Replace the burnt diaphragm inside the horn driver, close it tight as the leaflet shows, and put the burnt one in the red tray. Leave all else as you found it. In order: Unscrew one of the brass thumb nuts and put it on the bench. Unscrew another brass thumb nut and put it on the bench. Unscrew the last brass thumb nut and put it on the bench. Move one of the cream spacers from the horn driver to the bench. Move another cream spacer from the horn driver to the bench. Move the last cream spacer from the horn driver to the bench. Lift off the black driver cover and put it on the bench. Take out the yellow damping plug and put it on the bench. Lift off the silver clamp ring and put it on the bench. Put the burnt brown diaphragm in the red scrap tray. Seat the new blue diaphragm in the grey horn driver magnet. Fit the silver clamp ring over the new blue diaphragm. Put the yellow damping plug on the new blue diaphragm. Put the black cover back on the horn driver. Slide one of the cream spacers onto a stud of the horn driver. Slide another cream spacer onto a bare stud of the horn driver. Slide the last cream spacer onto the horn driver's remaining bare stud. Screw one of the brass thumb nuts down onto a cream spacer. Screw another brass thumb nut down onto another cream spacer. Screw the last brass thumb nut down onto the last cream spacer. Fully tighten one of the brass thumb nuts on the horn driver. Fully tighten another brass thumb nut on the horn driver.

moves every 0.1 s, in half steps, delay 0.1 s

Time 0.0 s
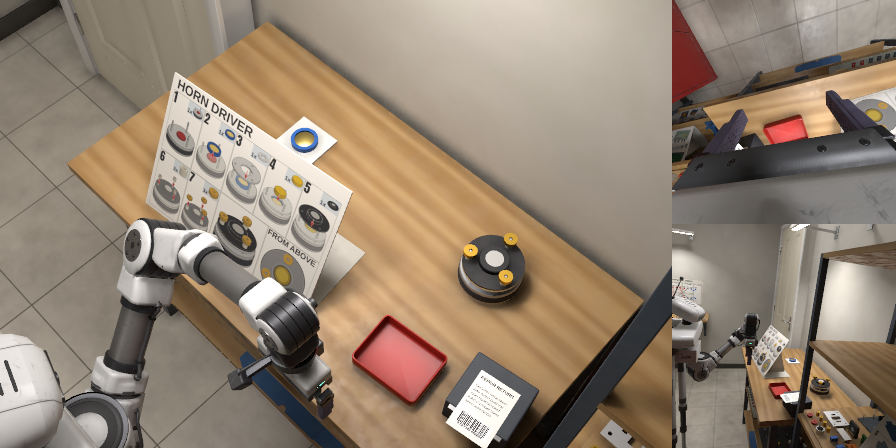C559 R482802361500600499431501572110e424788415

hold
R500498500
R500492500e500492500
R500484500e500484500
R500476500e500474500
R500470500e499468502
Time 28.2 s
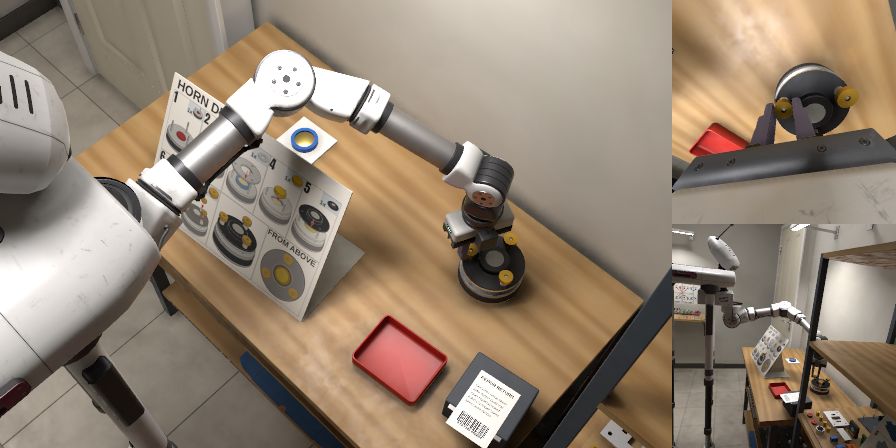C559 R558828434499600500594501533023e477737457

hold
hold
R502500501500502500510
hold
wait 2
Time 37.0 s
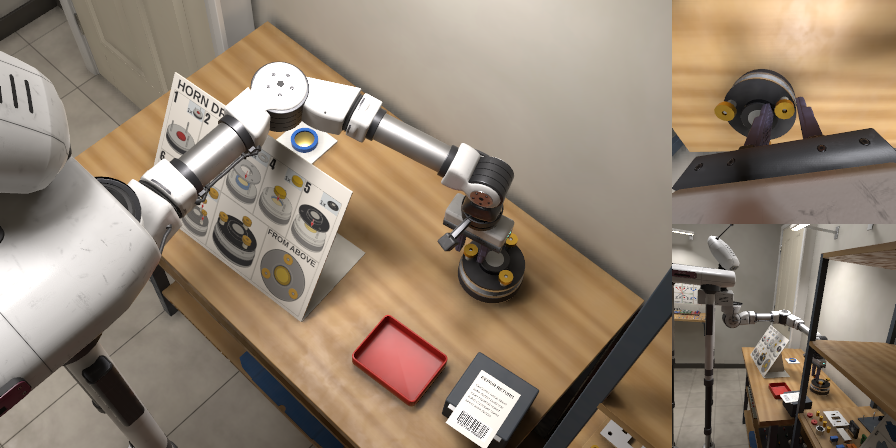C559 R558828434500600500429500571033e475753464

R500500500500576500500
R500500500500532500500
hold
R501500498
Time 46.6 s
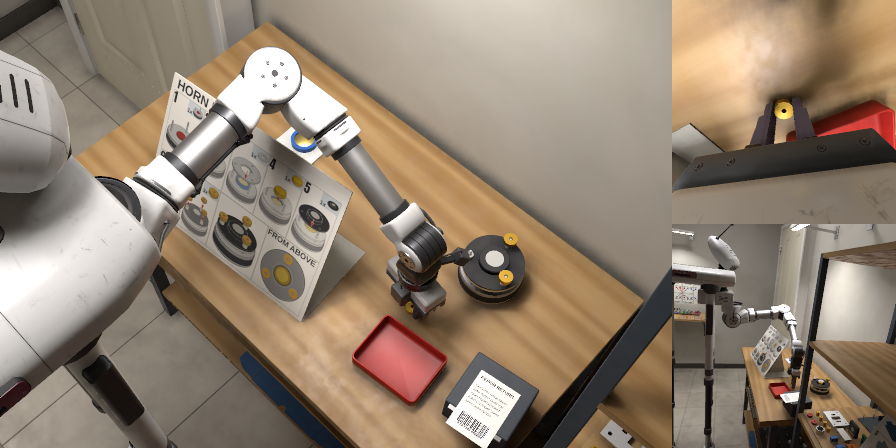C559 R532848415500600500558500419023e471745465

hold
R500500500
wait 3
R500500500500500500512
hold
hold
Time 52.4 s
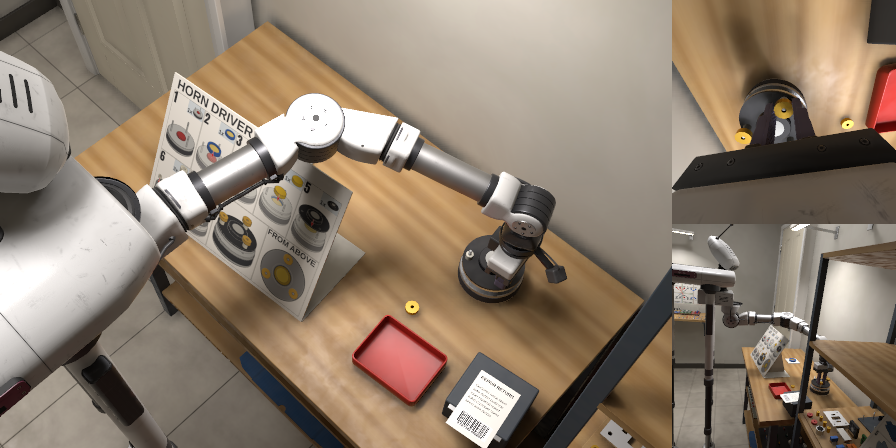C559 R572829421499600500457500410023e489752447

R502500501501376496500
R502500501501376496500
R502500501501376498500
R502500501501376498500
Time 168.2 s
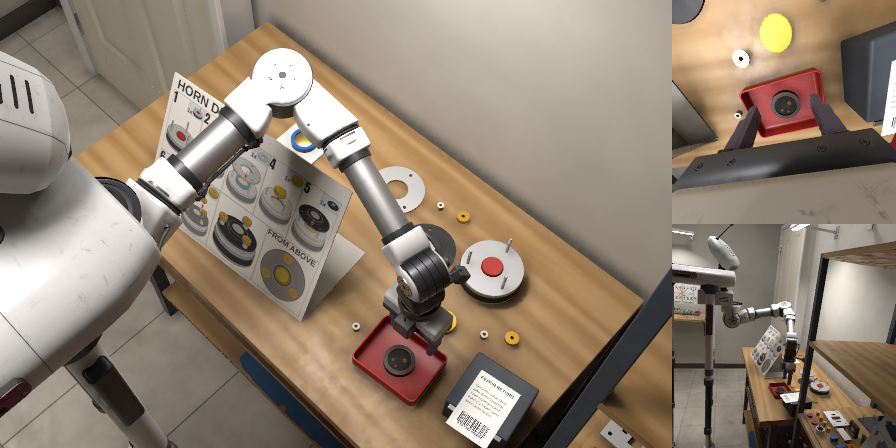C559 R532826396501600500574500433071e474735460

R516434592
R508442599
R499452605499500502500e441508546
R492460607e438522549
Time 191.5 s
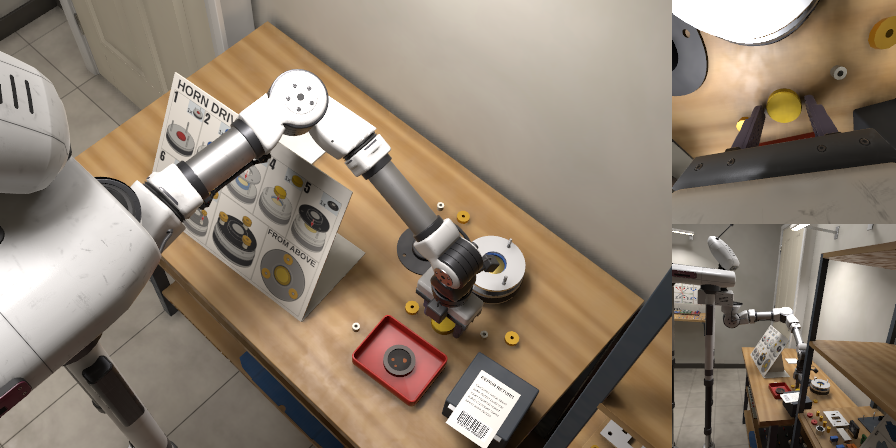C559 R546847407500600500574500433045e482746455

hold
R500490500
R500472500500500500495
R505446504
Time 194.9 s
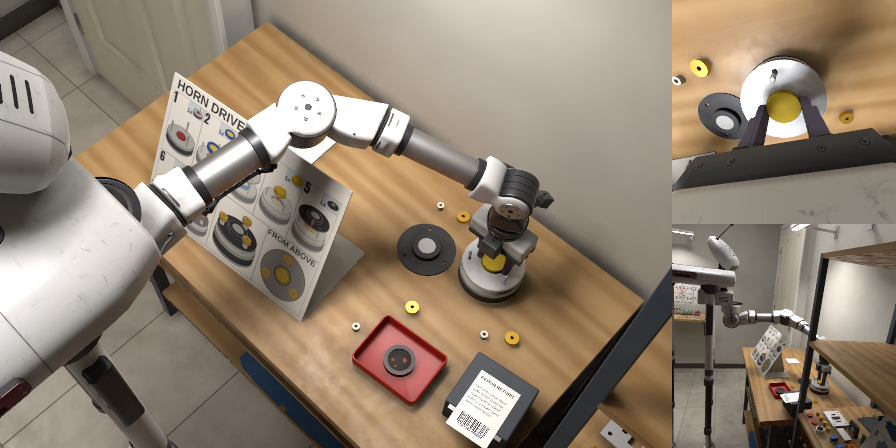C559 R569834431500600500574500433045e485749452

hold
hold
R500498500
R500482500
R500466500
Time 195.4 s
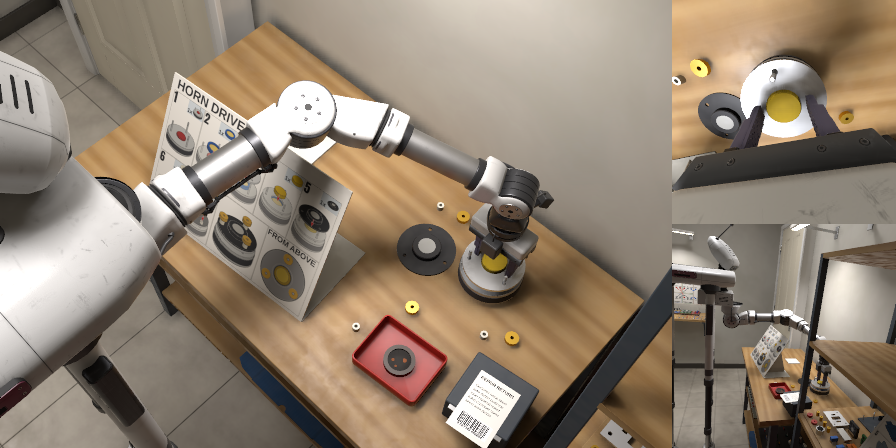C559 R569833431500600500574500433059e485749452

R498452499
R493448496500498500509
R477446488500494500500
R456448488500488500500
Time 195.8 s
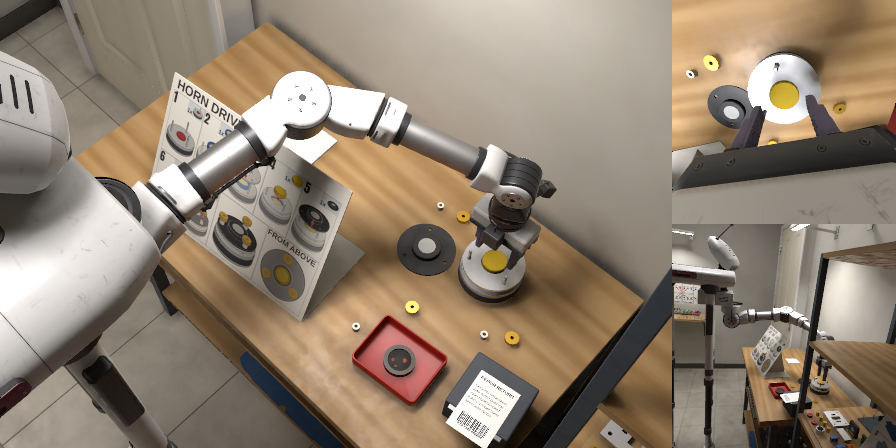C559 R568822430501600500575500434059e482743453

R430458500499480502500
R412476519499474502500
R407504539499468502500
R412530549500466500500
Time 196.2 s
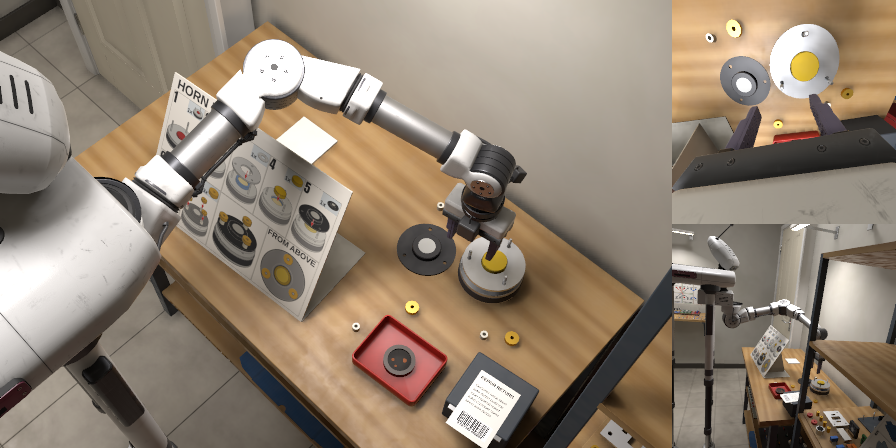C559 R552817433500600501585500447068e470733462

R429556555500464500500
R447574554498466499500
R467588548497470501500
R482590542499474502500
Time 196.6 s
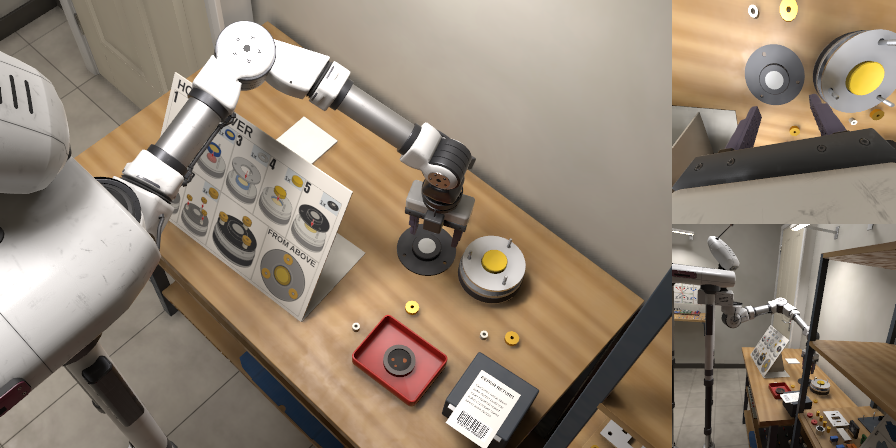C559 R540831444500600500595500469068e461736470

R494574530500480500500
R502552520500486500500
R502526507
hold
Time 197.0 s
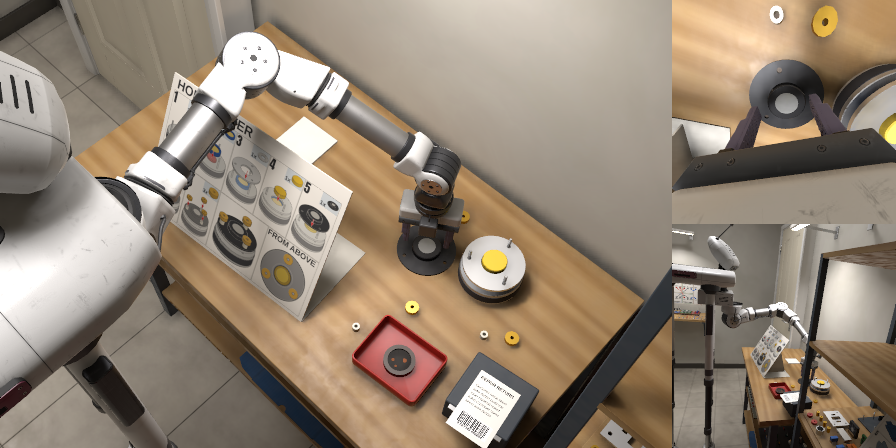C559 R540842448500600499598500479068e463743471

R500500500
hold
hold
R502502494
R501504490
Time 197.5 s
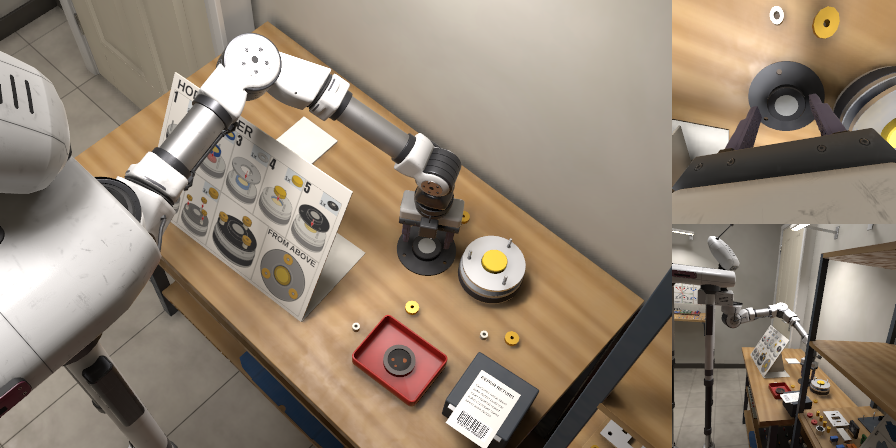C559 R540842448500600500598500479068e463743471

R501512490
R501520496503498499500
R500524500
R500520500500500500500
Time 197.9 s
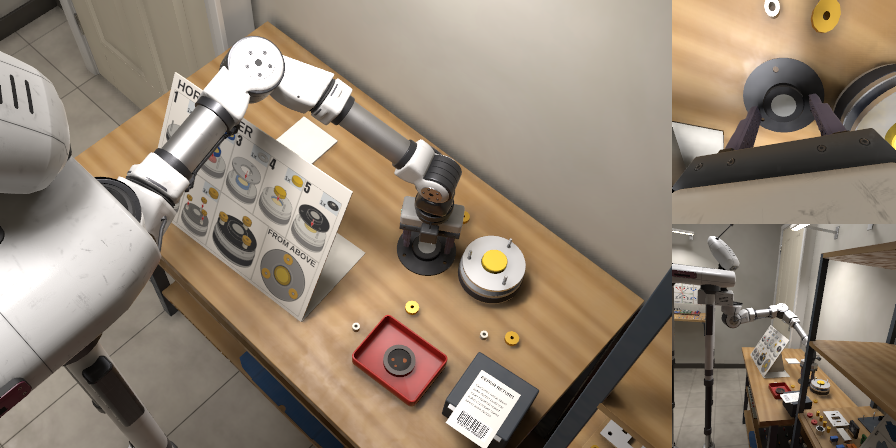C559 R540846447500600501598500480068e464744470

R500512500
R500504500
hold
R500500500500500500480
R500500500
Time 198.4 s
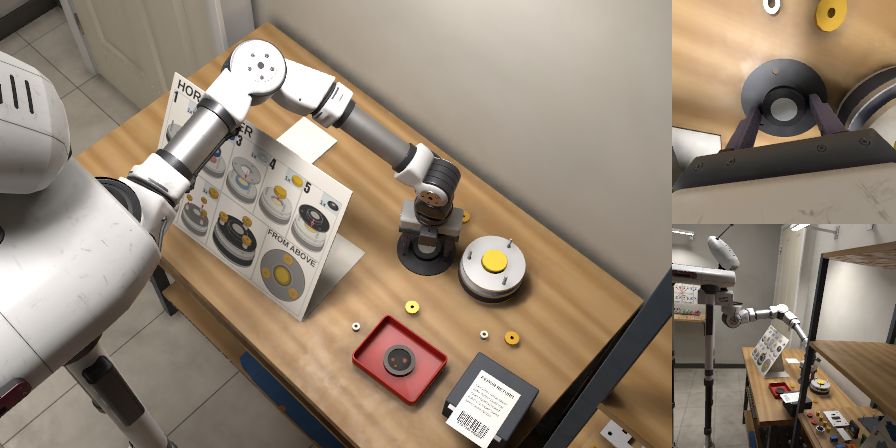C559 R540847447500600500598500480068e464745470

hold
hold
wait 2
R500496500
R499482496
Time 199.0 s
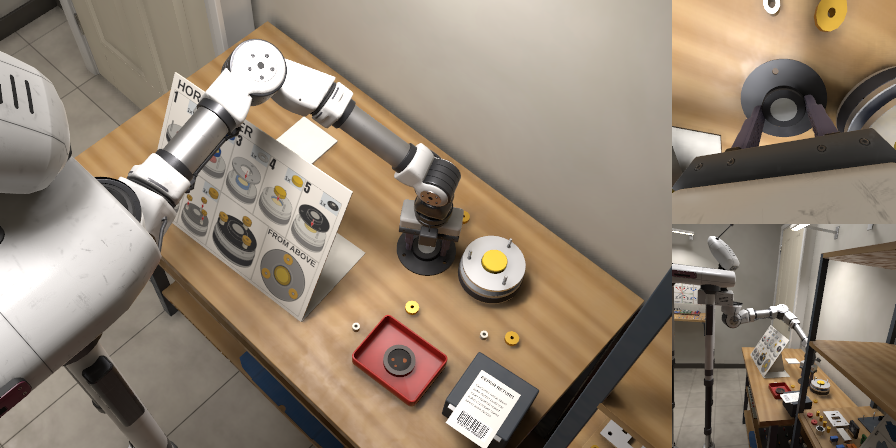C559 R540847447500600500598500480056e464745470

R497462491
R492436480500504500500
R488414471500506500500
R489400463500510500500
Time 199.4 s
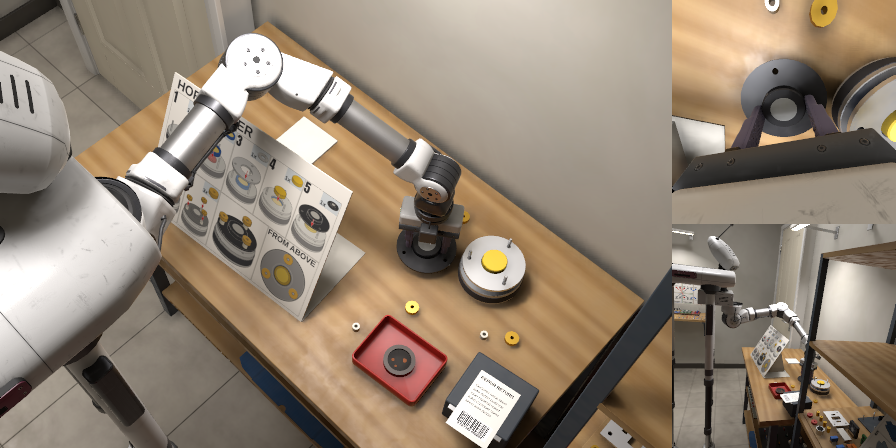C559 R539838444500600500598500478057e462737470

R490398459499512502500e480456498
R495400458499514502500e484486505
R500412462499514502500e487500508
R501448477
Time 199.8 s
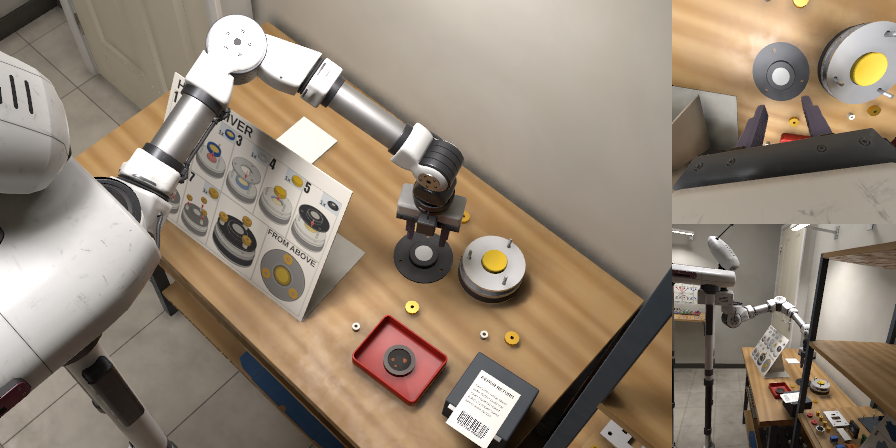C559 R538817436500600501595500470048e458732470

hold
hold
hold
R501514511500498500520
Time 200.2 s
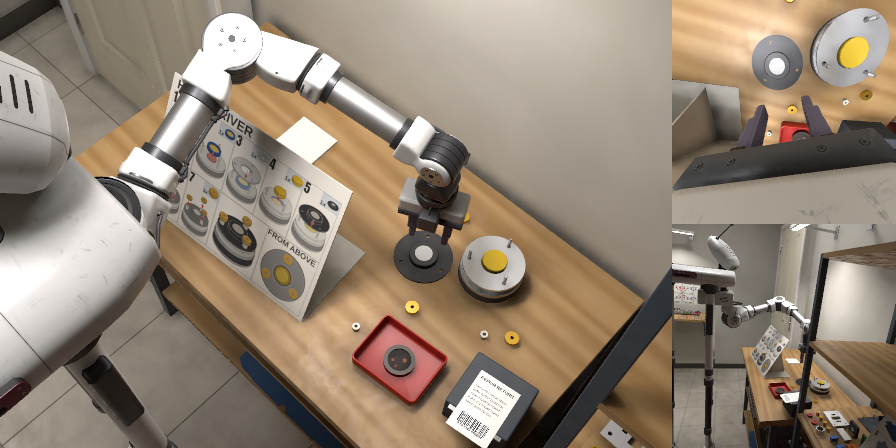C559 R538813434500600501594500467048e458731470

R501532521
R502562532500496500500
R501586536500494500500
R501600530498492499500
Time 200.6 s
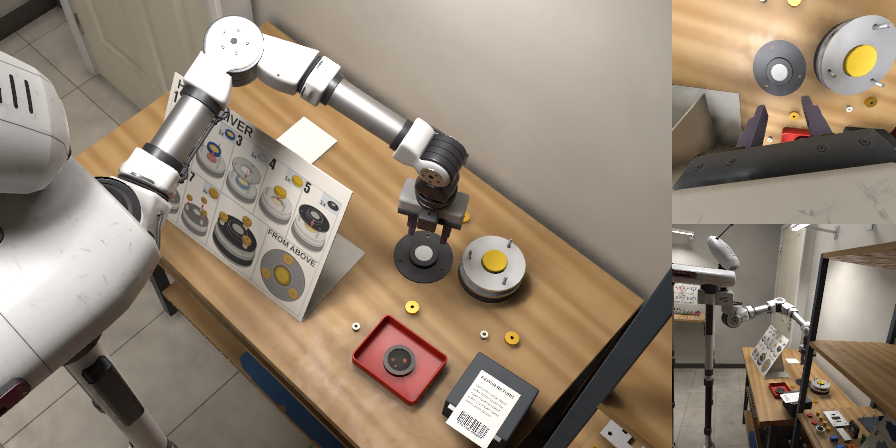C559 R538819438500600501595500469052e458735471

R501600521500492500500
R500582513501494498500
R500558506501496498500
R499528502
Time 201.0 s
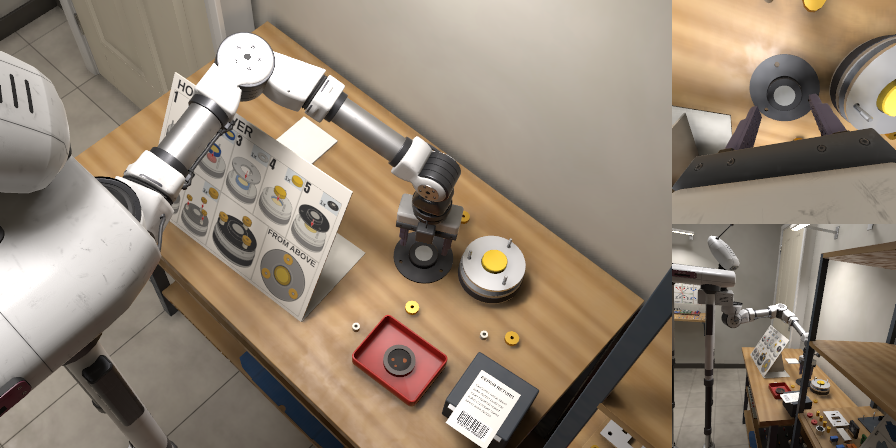C559 R538839443500600500596500474068e461745473

hold
R501500498
hold
hold
R502512501500498500500
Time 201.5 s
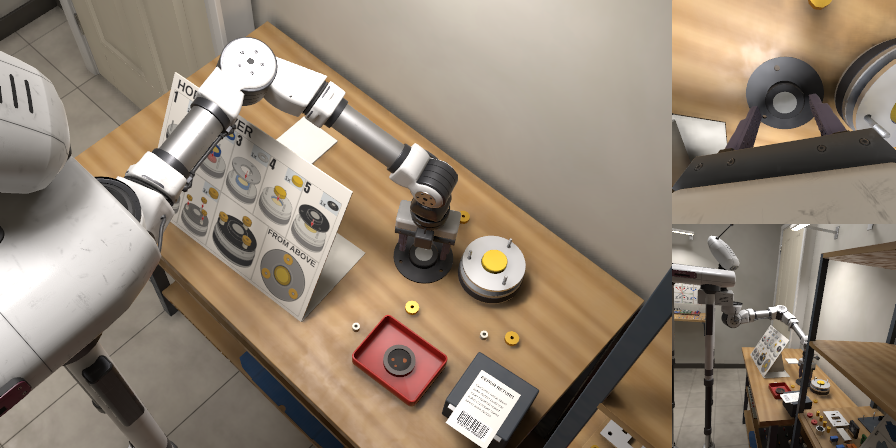C559 R538842443500600500597500475068e461747473

R503522499
R503526499
R502520501
R499512502
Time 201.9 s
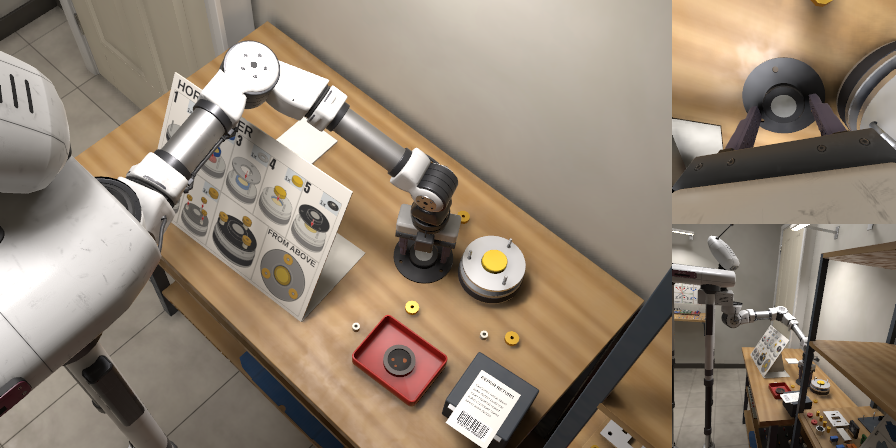C559 R539846443500600500597500475068e462750473

hold
hold
R500500500500498500480
hold
hold
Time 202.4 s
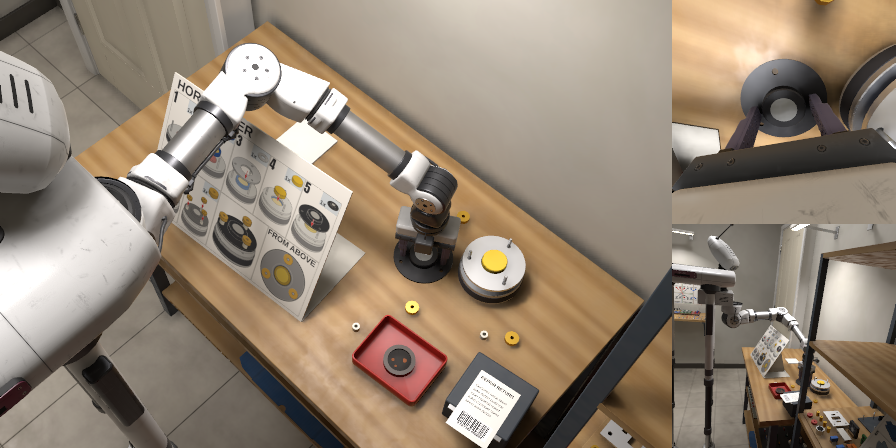C559 R539847443500600500597500476068e462750473

hold
hold
hold
R500496500
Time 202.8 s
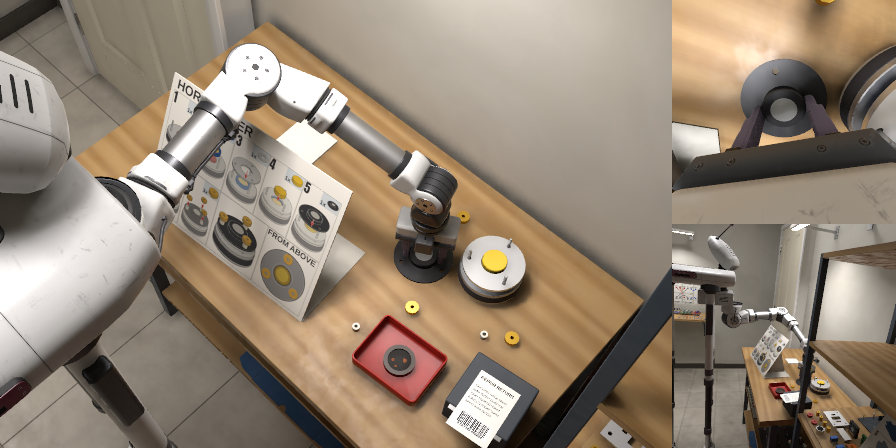C559 R539847443500600500597500476056e462750473

R500480500
R500460500500502500500
R503430499500504500500
R505406497500506500500
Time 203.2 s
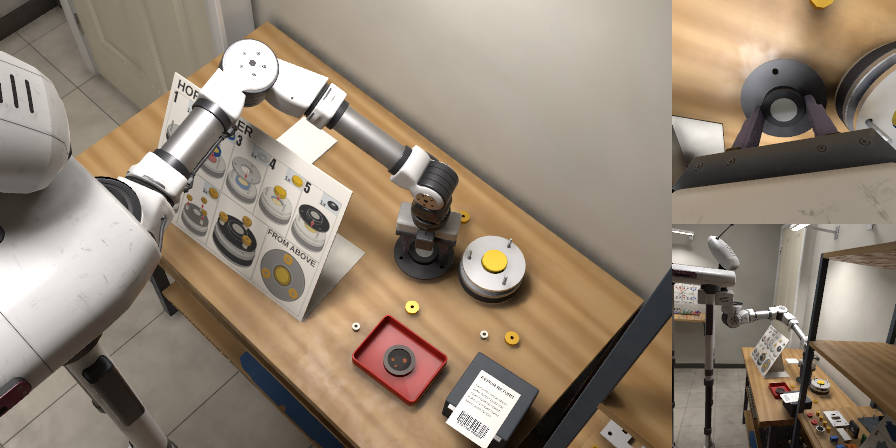C559 R538842443500600500597500475056e461748473

R506390496500508500500
R508388496499508502500
R512388496499510502500
R516390495499514502500
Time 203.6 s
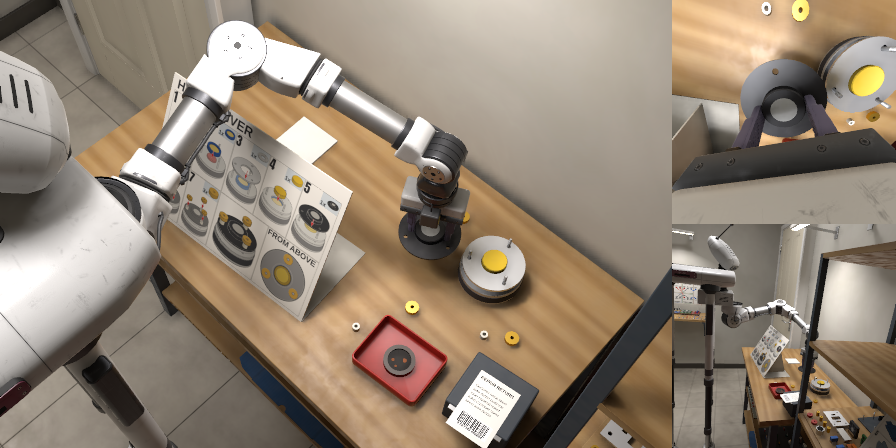C559 R540820442500600500595500470056e459737472

R521390492500516500500
R527392488500516500500e510486489
R536394487500516500500e522494484
R545400485500516500500e535500478
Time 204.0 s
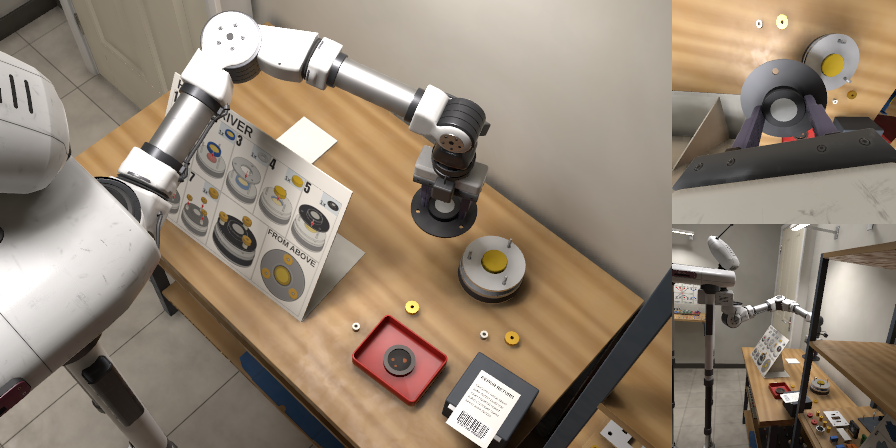C559 R545795440500600500591500459056e460730469

R557414479500518500500e553506467
R565438475502518501500e562510457
R569484474502518501500
R569528476500516500500
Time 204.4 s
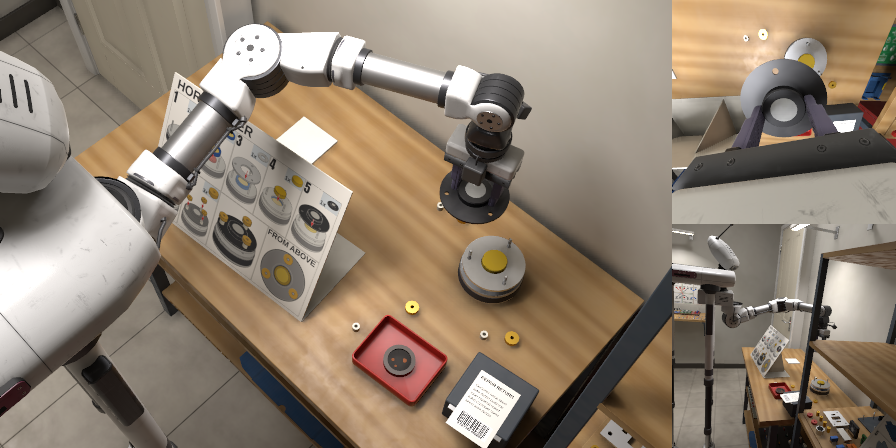C559 R558783436500600500585500447056e472731460

R557570481501516498500
R545594485501516498500
R531608489501514498500
R521610492500512500500
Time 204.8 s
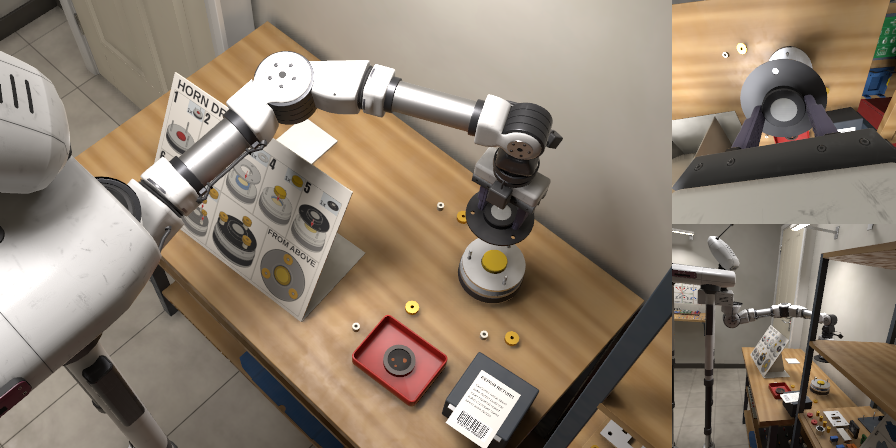C559 R567800432500600500579500439056e480741455

R514610496500512500500
R509604499501510498500
R503584499501506498500
R500558500
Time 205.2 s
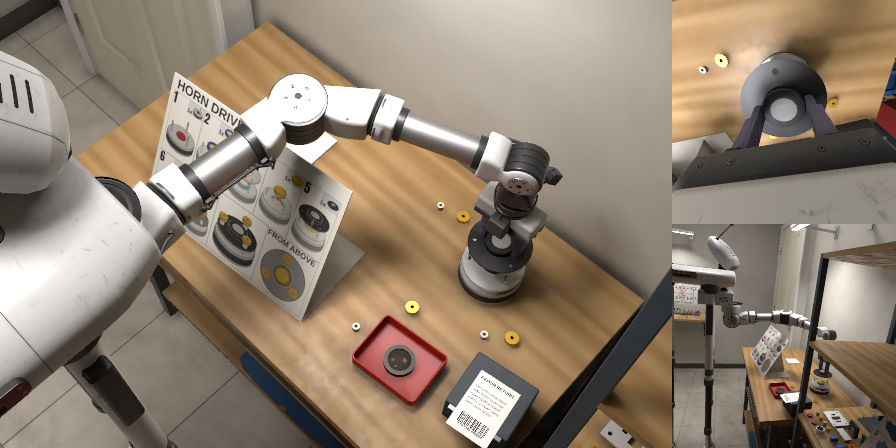C559 R569820432500600500575500434056e483751455

R500530500500502500500
hold
hold
hold
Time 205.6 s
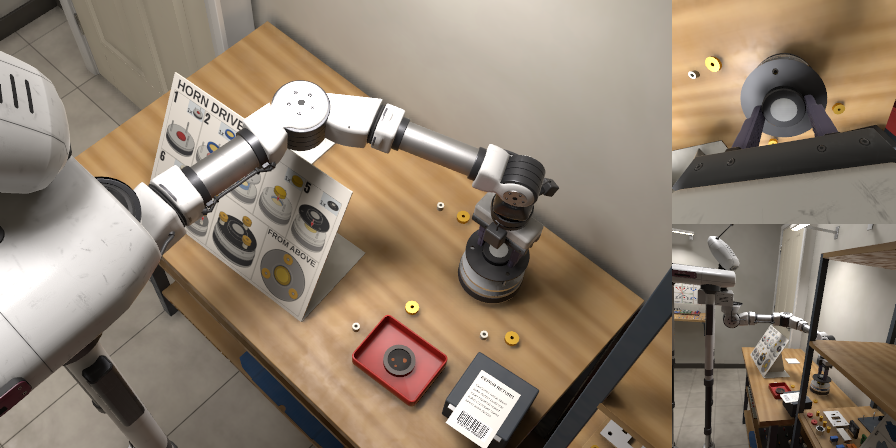C559 R569824432500600500574500433056e483753455

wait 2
R500502500
R500504500
R500508500
R501510498
R501512498
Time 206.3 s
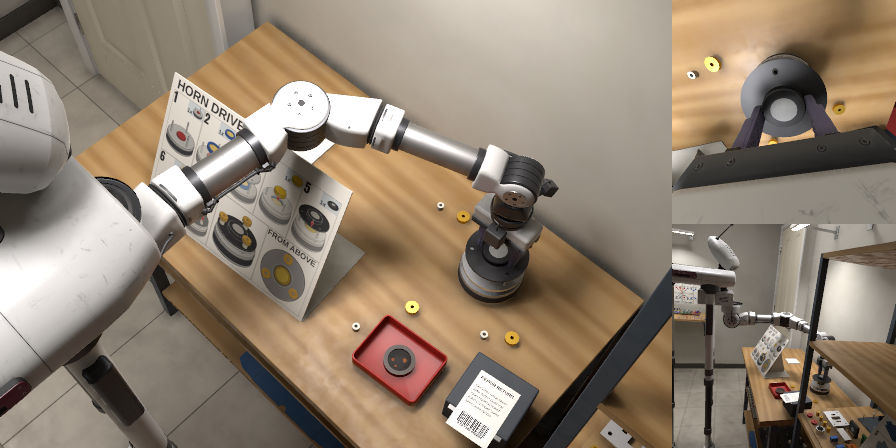C559 R569825432500600500574500433056e483754455

R500512500
R500514500
R502516501
R502510501
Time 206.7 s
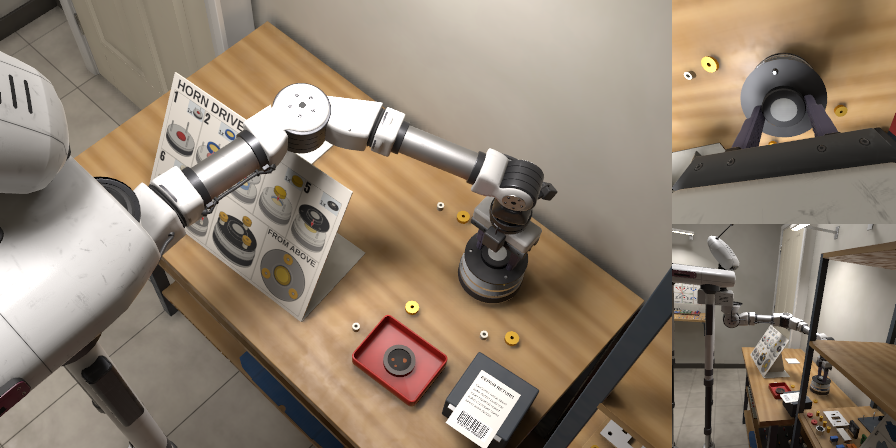C559 R569828431500600500574500433056e483755455

R502510501
R502512501
R502514501
R502512501
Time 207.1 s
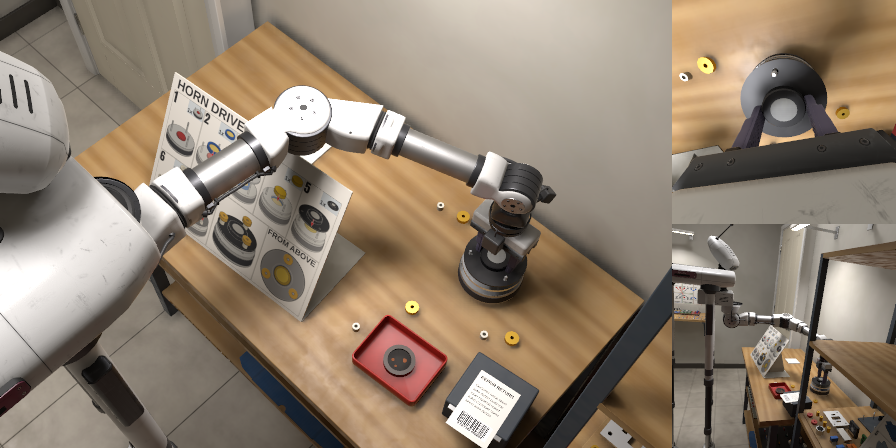C559 R569830432499600500574500433056e484757455

R502512501
R502510501
R502508501
hold
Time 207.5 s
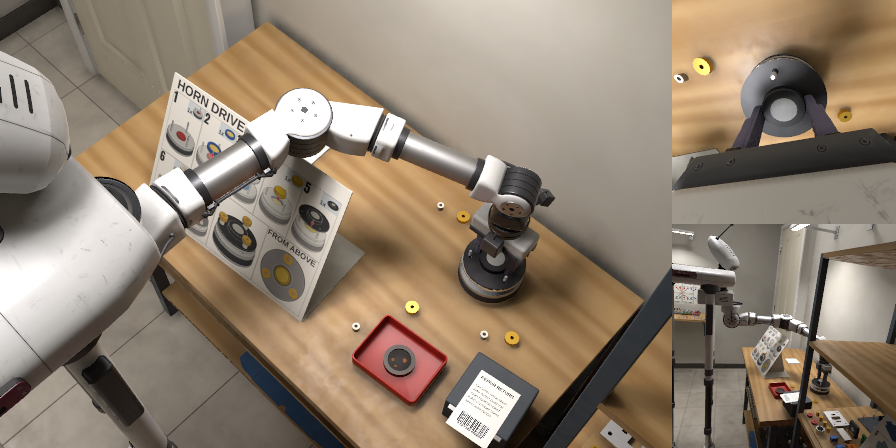C559 R569832431500600500574500433056e484758454

hold
R502500501501500498512
hold
hold
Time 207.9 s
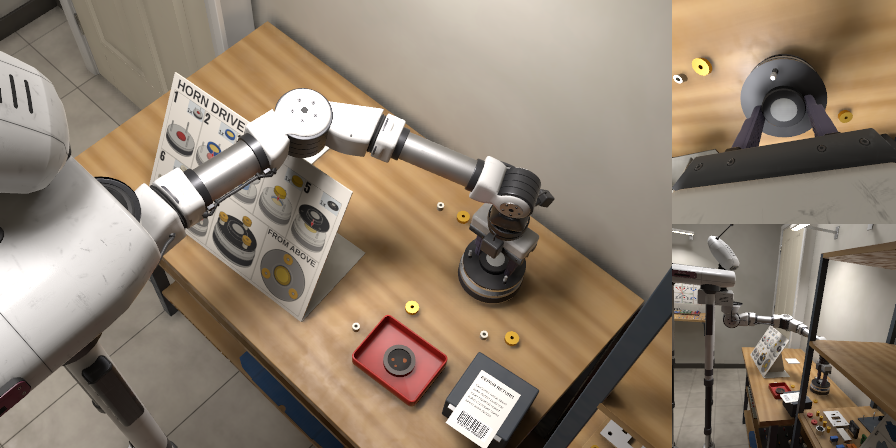C559 R569833432500600500574500433063e484758455

hold
R500496500
R500480500
R498462499
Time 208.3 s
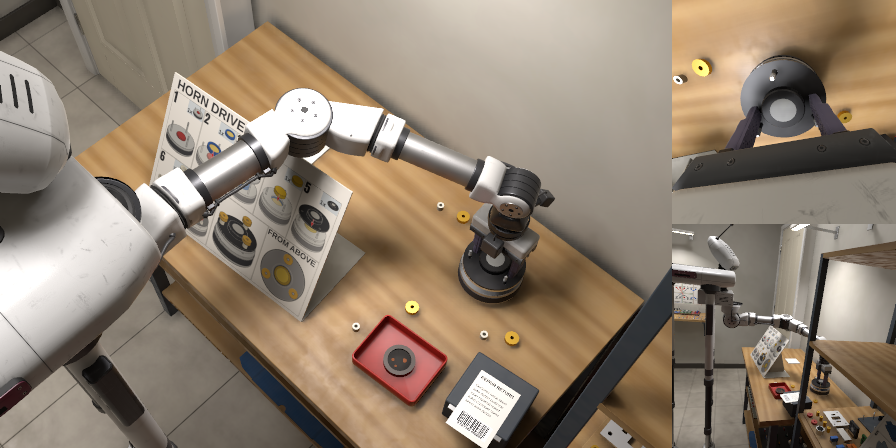C559 R570831432500600500574500433068e484757455

R492454498
R480458491499502502460
R452470480499510502460
R422484468499518502460
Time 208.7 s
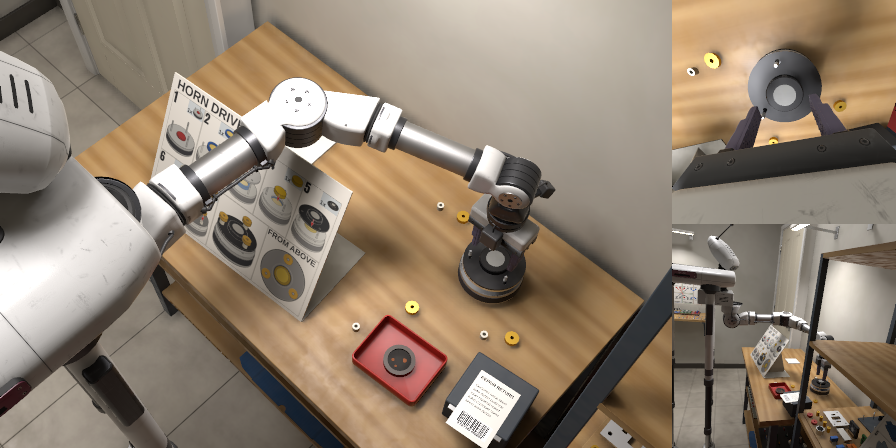C559 R565823430500600500573500431068e480752458

R403498462500526500500
R394506457497532501500
R392514456497538501467
R392518456499542502500
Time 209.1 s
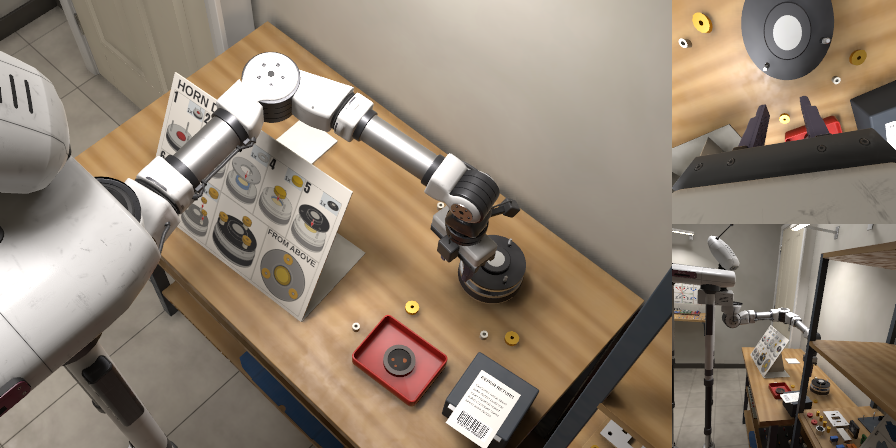C559 R545823421501600500556500417029e469748468

R392522456499542502500
R394526457499544502500
R396534458499542502500
R398540458499540502500
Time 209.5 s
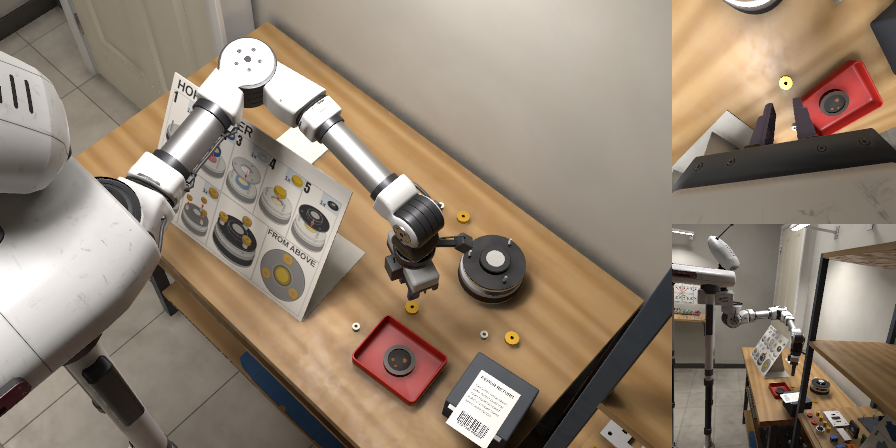C559 R524828413501600501530500404025e460748473

R404548460499536502500
R413554465499530502500
R439554476499522502500
R466548487499514502500
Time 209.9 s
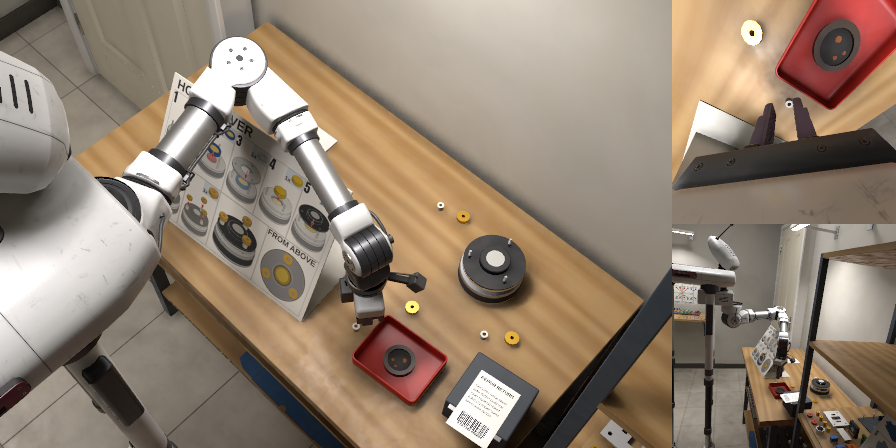C559 R507839406500600500509500400025e457751476

R487528494
R496512499
hold
hold
hold
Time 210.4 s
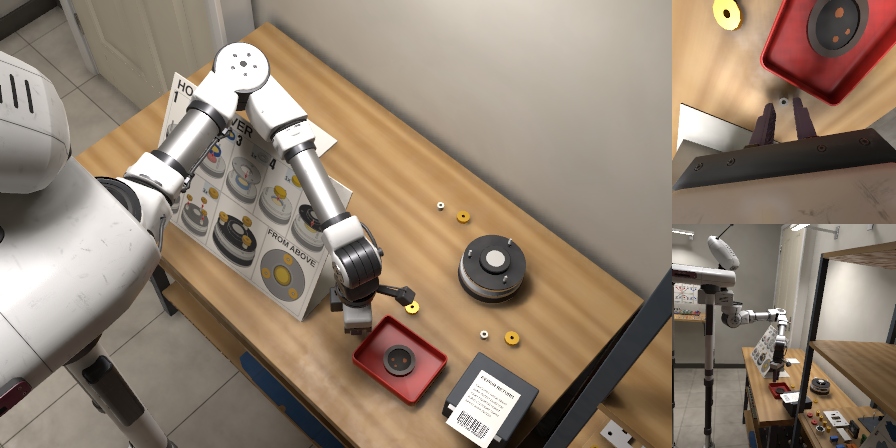C559 R505842405500600500506500400025e457753476

Re503490497
Re509462492
Re519436481
R500498500e521424475
Re523426468
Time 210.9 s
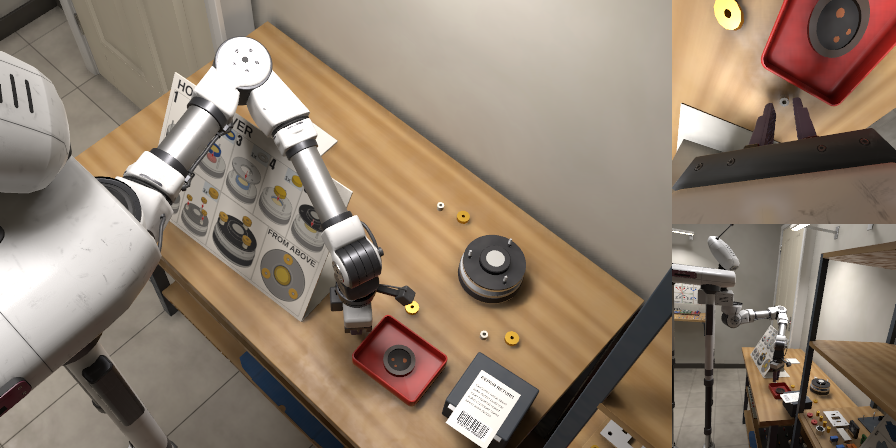C559 R505843405500600500506500400025e461743472

Re522430465
R502498501e514450475
Re506478489
hold
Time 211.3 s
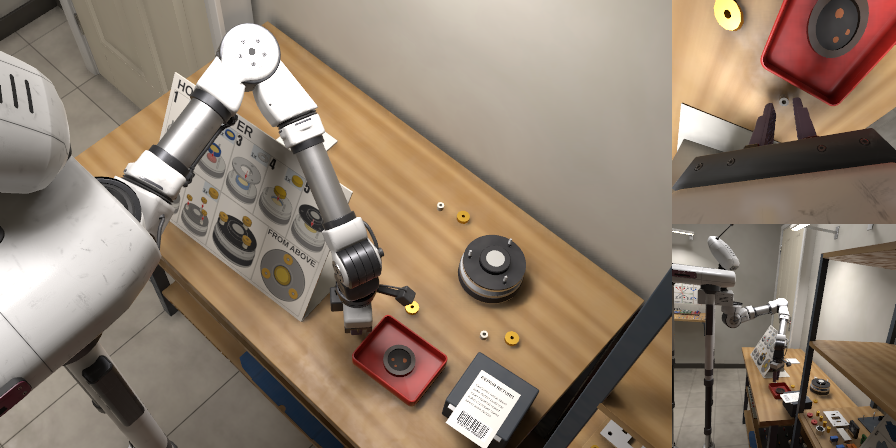C559 R505842405500600500506500400025e464733468

hold
R498510499
R498518499498500499500e499526508
R498524499e498540514
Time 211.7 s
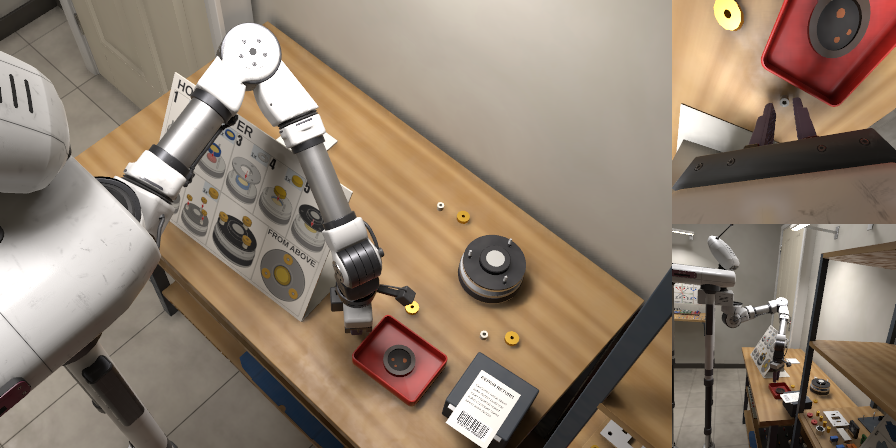C559 R505844405500600500506500400025e464735468

R500524500e498540514
R498520499e503528505
R500514500e504516501
R499508502e503506499
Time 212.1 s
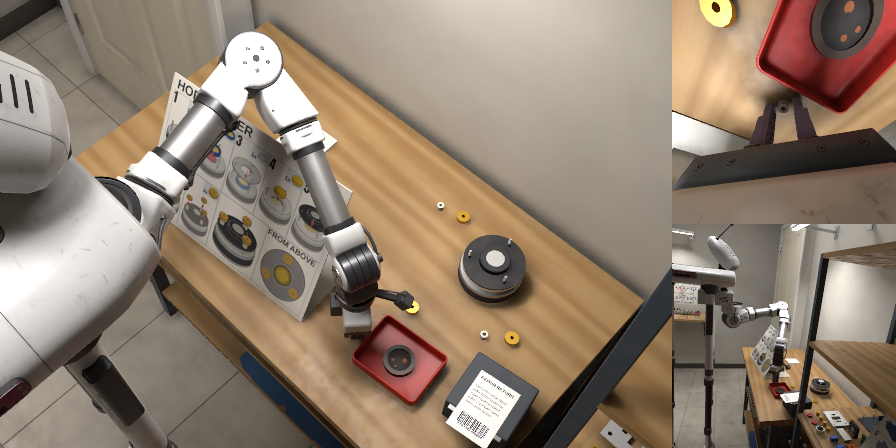C559 R505848405500600499506499400025e464741470

Re500502500
hold
R500500500500500500484
hold
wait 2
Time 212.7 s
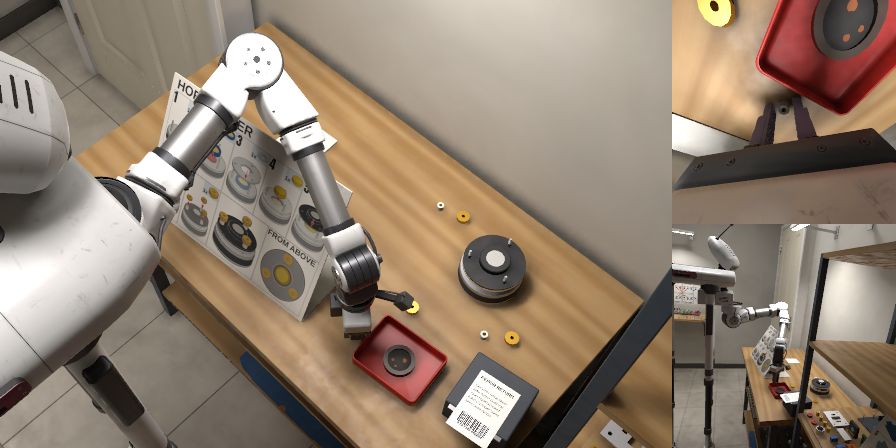C559 R505848405500600499506499400025e464741470

hold
hold
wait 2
R502492501
R504476501
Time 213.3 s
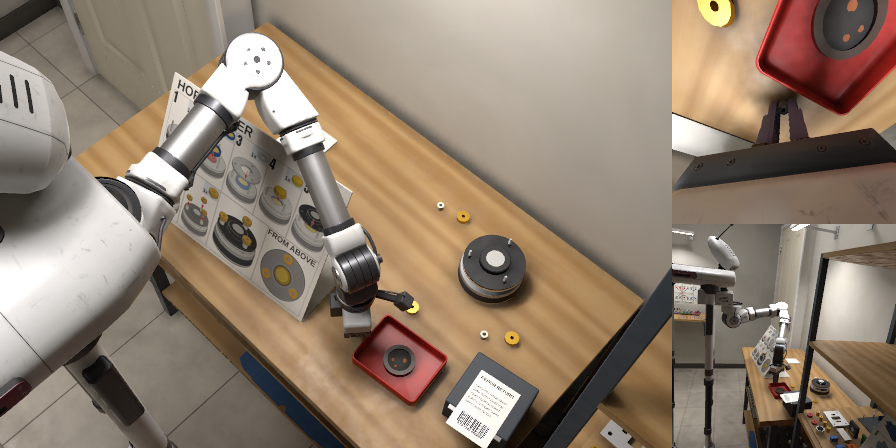C559 R505848405500600499506499400013e464741470

R518458510500502500500
R541442522500506500500
R563438533500508500500
R574442539500510500500
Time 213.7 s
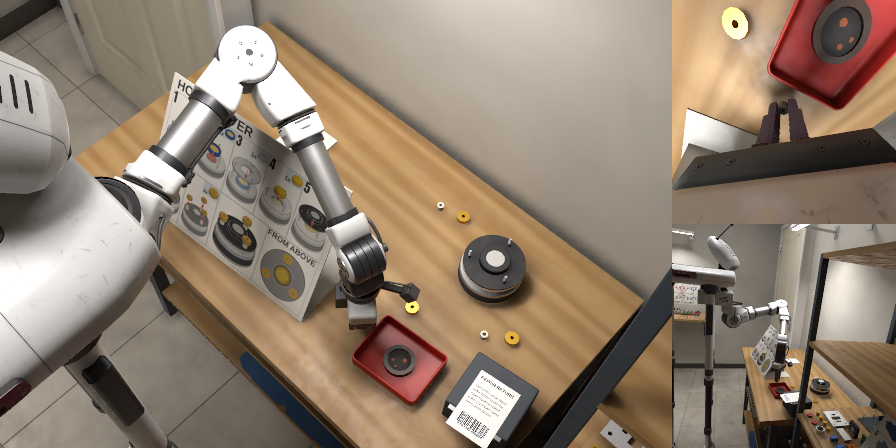C559 R510839408500600499503499400013e461735470

R581450543500512500500
R584454546502514501500
R586460547502514501500
R588464546501514498500
